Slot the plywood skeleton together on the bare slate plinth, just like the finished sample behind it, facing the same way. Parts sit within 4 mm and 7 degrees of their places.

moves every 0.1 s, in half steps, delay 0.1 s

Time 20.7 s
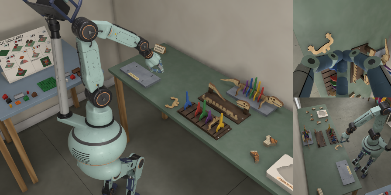C539 R501771646542588523590456504000t500493647i506504647m493504647e412669593

hold
R506508496497490501500t500503498
R510516491493480502500t500494500i503502500m497502499
R515522489490474503500t500479501i516510501m485508501
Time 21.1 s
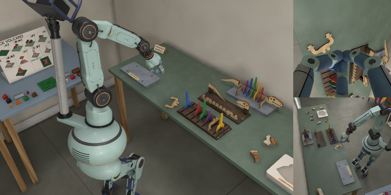C539 R502772645540589523590457509000t500493646i506505647m493504647e413669593

R518524487488470504500t500473500i524514500m479512500
R518524486488468504500t500477500m481511501
R518526486488466504500t500488499
R520526486489466502500
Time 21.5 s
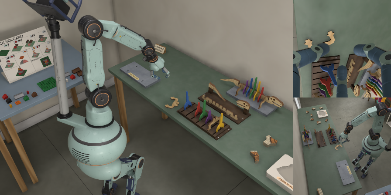C539 R505777642532592524586461532047t500467647i527517647m474515647e419670598

R518526486488466504500i502500500
R518526486488466504500t500501500
R518526487488466504500t500501500
R518526487488468504500
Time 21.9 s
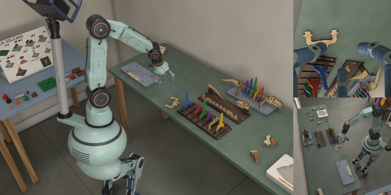C539 R509783639523594523576467556053t500465646i530518647m471517647e427671602

R518524487489468502500t500501500
R518526486489468502500
R518526486488466504500
R518526487488468504500
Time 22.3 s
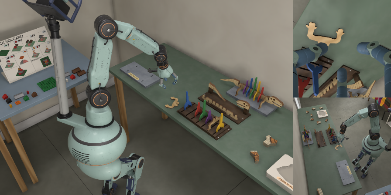C539 R513788636516597520560475576052t500466646i530518647m471517647e436673605

R518526487488468504500
R518526487488468504500
R518526486488466504500
R519526488489466502500
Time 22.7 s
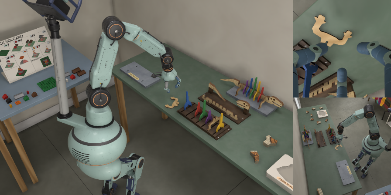C539 R516794633508599514540484590052t500466646i530518647m471517647e445677607

R519526488489468502500
R518526487488468504500
R518526487488466504500
R518526487488468504500
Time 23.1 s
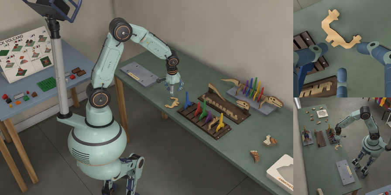C539 R520800630503600507516493598052t500466646i530518647m471517647e453680610

R516528487489470502500
R512532492493476502500
R508534496496486500500
R504524500497494501500
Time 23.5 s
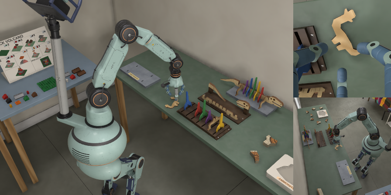C539 R523806628500600501496499600052t500466646i530518647m471517647e460685612

R500508500
hold
hold
R500514500
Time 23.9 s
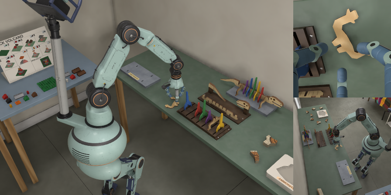C539 R523808628499600500494500600052t500466646i530518647m471517647e462686612

R500530500500502500500
R502536501
R502538501500502500500
R500534500500502500500
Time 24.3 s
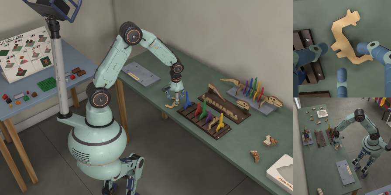C539 R524814628499600500495500600052t500466646i530518647m471517647e465688614

R500526500
R500520500
R500518500
R500512500
